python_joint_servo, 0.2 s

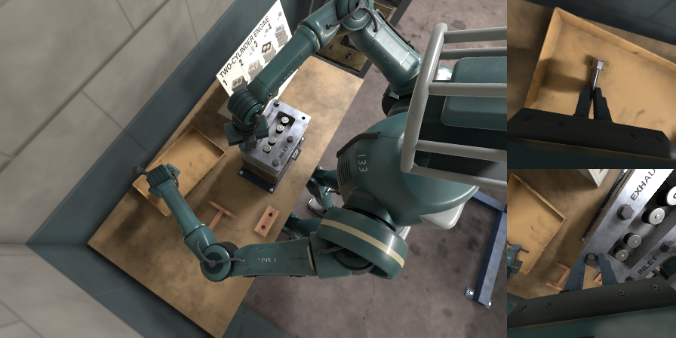R joints 122 -5 -112 82 -53 73 119, 405 92 223, 0 0 -100, -70 -72 0, 26. L joints 67 38 -72 62 -113 68 24, 633 305 19, 29 -2 -96, 0 -100 2, 9. Torso joints 354. Base. Camera 230 339 898, 17 -27 -95, -86 -52 -1
right.servo_j([2.132, -0.083, -1.960, 1.437, -0.925, 1.279, 2.076])
right.gripper.move(0.026)
left.servo_j([1.172, 0.656, -1.265, 1.075, -1.971, 1.188, 0.411])
left.gripper.move(0.009)
torso.move(0.354)
base.move(0.000, 0.000, 0.000)

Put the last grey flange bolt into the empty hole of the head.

right.servo_j([2.069, -0.061, -1.885, 1.437, -1.012, 1.337, 1.612])
left.servo_j([1.185, 0.665, -1.261, 1.091, -1.967, 1.207, 0.415])
left.gripper.move(0.000)
